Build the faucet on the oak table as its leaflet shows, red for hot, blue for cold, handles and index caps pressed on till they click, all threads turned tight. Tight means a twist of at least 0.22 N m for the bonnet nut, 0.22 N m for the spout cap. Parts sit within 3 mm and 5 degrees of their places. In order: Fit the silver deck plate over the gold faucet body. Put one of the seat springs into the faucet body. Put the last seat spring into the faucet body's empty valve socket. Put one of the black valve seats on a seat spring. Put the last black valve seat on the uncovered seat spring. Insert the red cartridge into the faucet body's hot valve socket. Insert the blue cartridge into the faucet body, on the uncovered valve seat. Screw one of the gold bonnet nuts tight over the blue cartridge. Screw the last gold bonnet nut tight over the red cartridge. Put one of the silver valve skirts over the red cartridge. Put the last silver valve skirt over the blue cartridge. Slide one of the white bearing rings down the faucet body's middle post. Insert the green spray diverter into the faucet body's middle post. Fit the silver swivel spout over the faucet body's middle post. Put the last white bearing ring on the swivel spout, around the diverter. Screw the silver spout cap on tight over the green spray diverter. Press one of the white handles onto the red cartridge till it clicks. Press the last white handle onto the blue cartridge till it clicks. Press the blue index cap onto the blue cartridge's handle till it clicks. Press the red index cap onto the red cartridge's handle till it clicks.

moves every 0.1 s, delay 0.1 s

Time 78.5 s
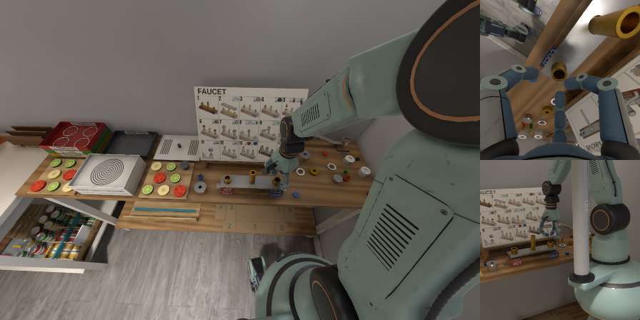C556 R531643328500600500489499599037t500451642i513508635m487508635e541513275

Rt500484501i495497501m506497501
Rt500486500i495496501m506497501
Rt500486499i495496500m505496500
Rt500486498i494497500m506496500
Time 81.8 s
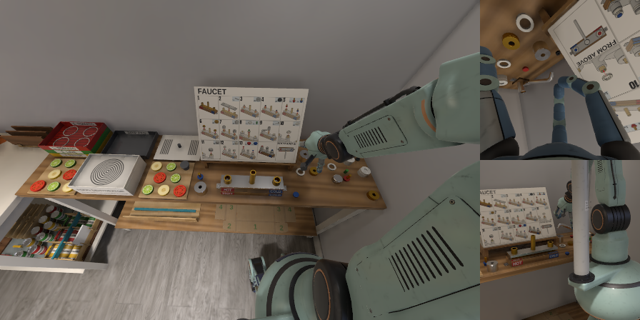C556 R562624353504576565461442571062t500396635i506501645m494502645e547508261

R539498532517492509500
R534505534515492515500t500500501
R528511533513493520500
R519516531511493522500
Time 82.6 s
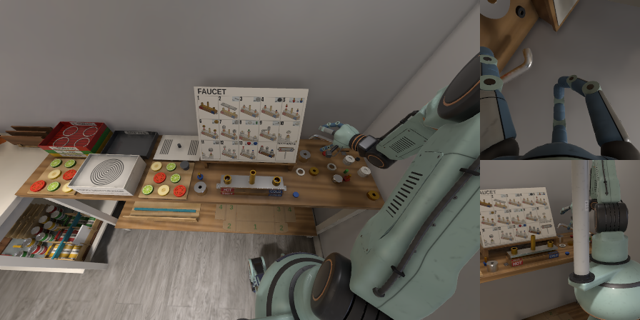C556 R583630379462538584487408536062t500397635i506501645m494502645e578531294

R497520519504497518500
R495519516504497516500
R495516513503498513500
R497509507502499507500
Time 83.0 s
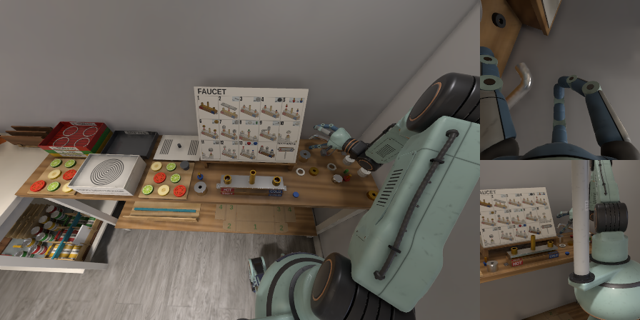C556 R582638388448521583511405530062t500397635i506501645m494502645e587549305

R499503502
hold
hold
R494501503501501501500
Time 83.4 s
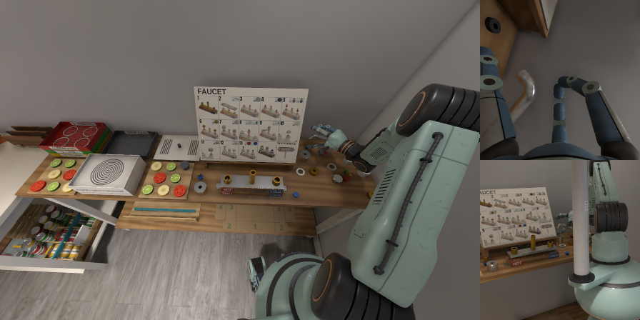C556 R581640390446516583517406529062t500397635i506501645m494502645e589553308

R488503506502502502500
R483504508503502502500
R481504508503502503500
R483504508503502502500
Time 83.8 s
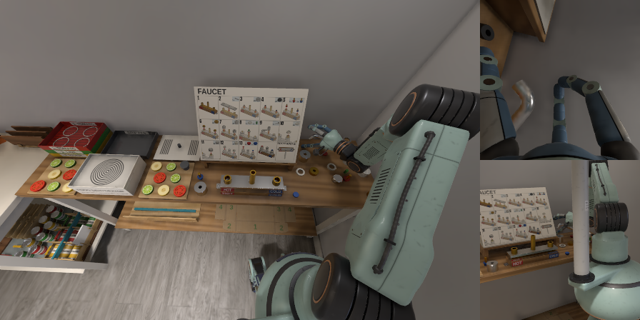C556 R577641392448513584519405526062t500397635i506501645m494502645e586555310

R486504507
R490504505
R494504503
R497504501
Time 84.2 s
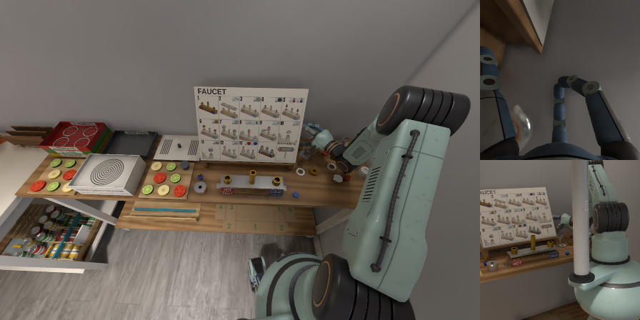C556 R570643395449509585521405523062t500397635i506501645m494502645e583557314

R499504500
R500504500t500496496
Rt500492493
Rt500489491
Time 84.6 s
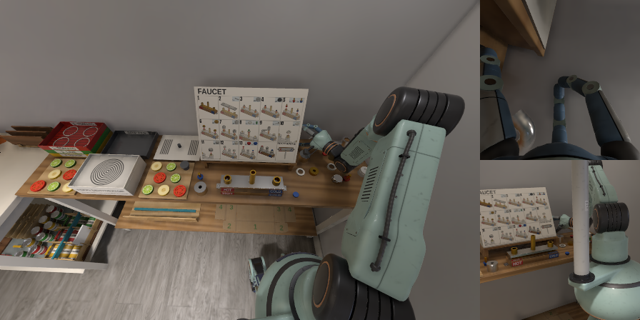C556 R569644395449509585522405523060t500400638i506501645m494502645e582558314

Rt500486488
R500502500500500500500t500487489
R500500499t500487489
R500498499t500491493
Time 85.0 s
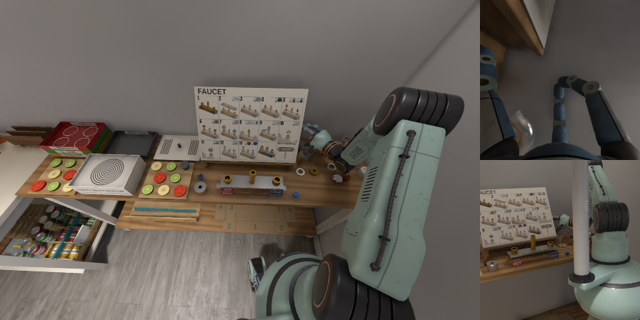C556 R569644396449509586522405523061t500397635i506501645m494502645e582558315

R498499500t500494495
R497501501t500499499
R497502501t500501500
R499502501t500502502
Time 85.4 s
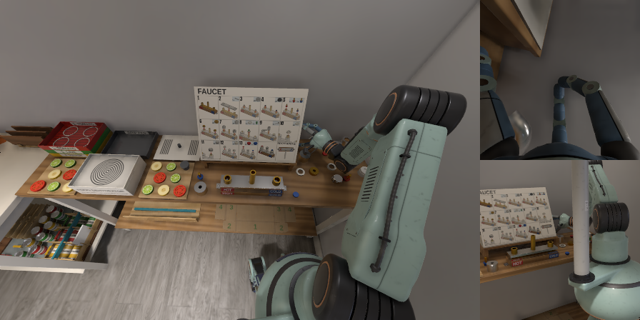C556 R569643395449509586522405523064t500393632i506501645m494502645e581557314

R500502500t500505504
R500503500t500508506
R501502500t500508505
R502501499t500499500
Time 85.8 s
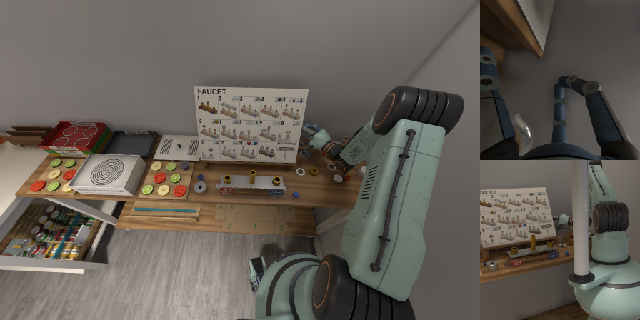C556 R568644395449509586522405523060t500399637i506501645m494502645e581558314

R505500498t500495497
R509500497500501501500
R513501497499502501500t500493494
R516502496499502501500t500492493
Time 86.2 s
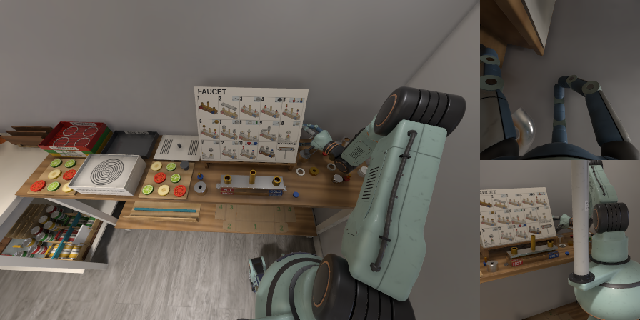C556 R571644395449509586523405523060t500400638i506501645m494502645e583558314

R518501495499501501500t500491492
R519501495499501501500t500487489
R519502495499502501500t500491493
R519503495499502501500t500495496
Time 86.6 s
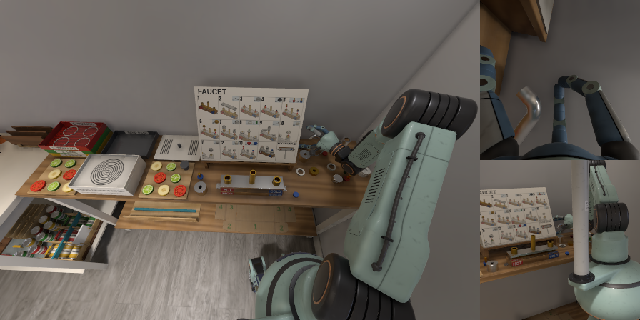C556 R578644393451509587525406524062t500396634i506501645m494502645e587559312

R519504495500502501500t500497497
R518503495500502500500t500497497
R514502496500501500500t500497498
R511501497t500501501
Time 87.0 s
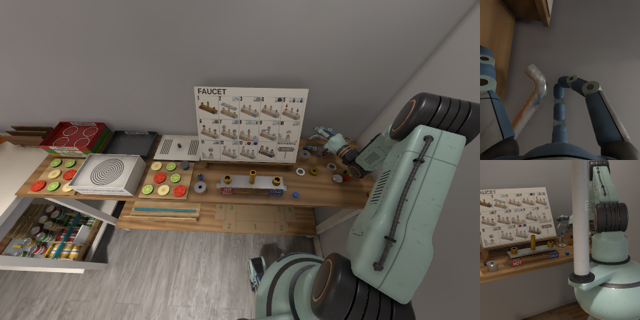C556 R586644391454509588528407524061t500397635i506501645m494502645e591559310

Rt500503503
R502501500t500502501
Rt500499500
Rt500498498
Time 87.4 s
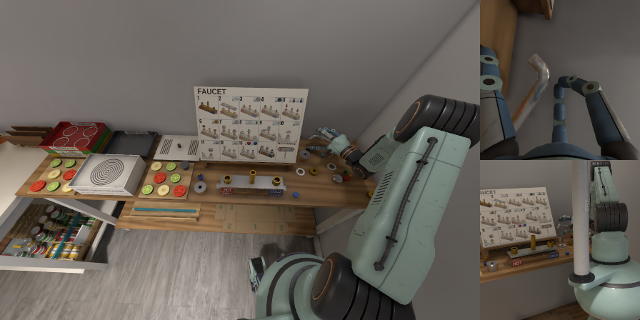C556 R589644390454509588528407524060t500399637i506501645m494502645e593560309

Rt500498498
R501501499t500494495
R502501496t500490491
R505501491t500490491
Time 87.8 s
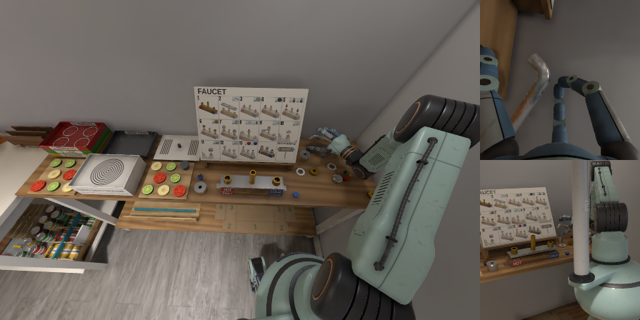C556 R589644390454509588528407524061t500398636i506501645m494502645e593560309

R509502486t500491492
R511502484t500497498
R511502483t500503502
R511502482t500507506
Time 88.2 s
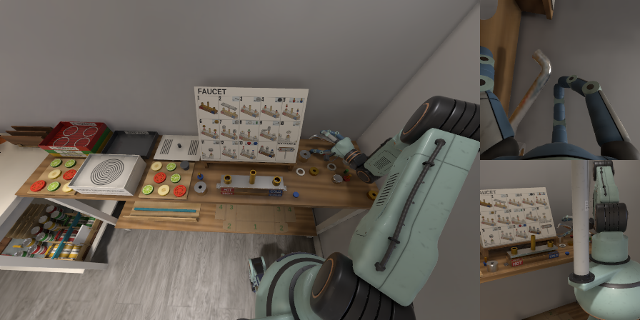C556 R592644385454509588529407524062t500396634i506501645m494502645e596559307

R512501483t500508506
R512500483500500500500
R511500483t500496497
R509499486t500492495
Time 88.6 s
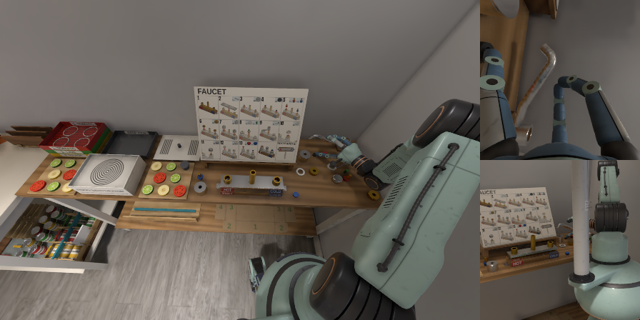C556 R597645377454509588529407524056t500405641i506501645m494502645e600559303

R508498489t500492494
R504495493
R502491497t500499499
R500488500t500499499
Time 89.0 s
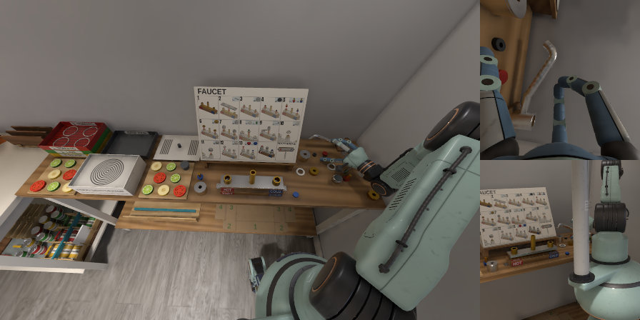C556 R601644372454509588529407524062t500396635i506501645m494502645e603557300

R500488500
R500493500
hold
R500500501t500501501
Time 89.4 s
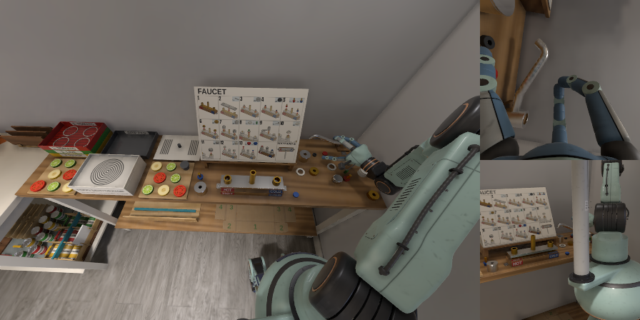C556 R601639372454509588529407524062t500396634i506501645m494502645e601554299

hold
R499500501
R497502504
R494503510
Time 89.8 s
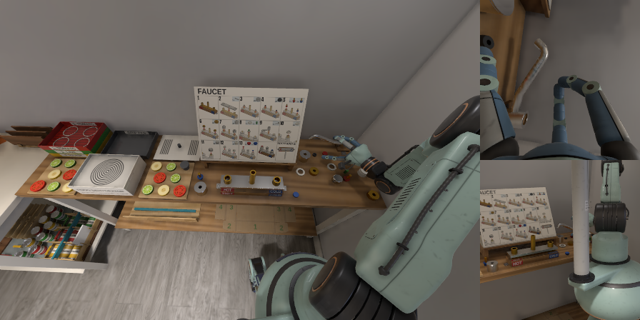C556 R601639372454509588529407524062t500396635i506501645m494502645e601554299

R492504515
R490505517
R490506516
R491504514
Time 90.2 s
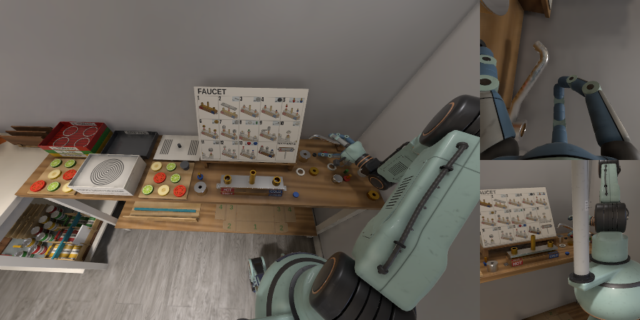C556 R597641378454509588529407524062t500396635i506501645m494502645e599556302

R493503510
R496503507
R498503503
hold
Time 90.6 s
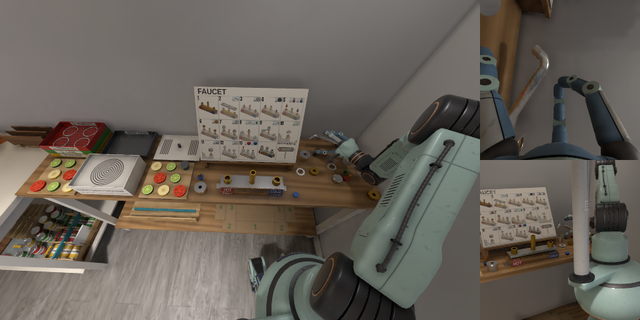C556 R594642383454509588529407524062t500396635i506501645m494502645e597557305

R500502499
R501504499
R502504499
R502503498
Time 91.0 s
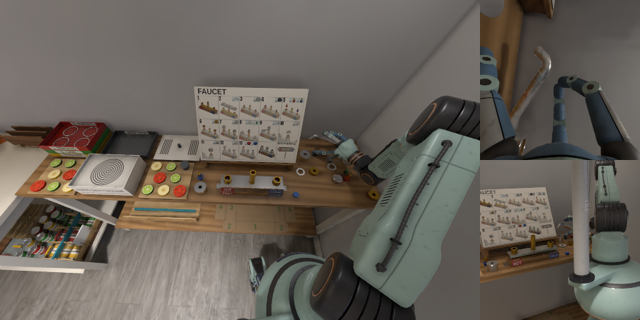C556 R594644383454509588529407524062t500397635i506501645m494502645e597558306

R503501496t500497497
R504500493t500495496
R506500490t500496497
R508500489t500500501
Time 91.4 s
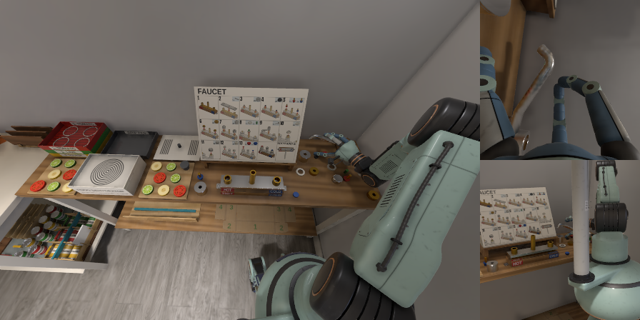C556 R595644381454509588529407524063t500394633i506501645m494502645e598559305

R508500488t500503502
R508500488t500504503
R507499490
R506498492
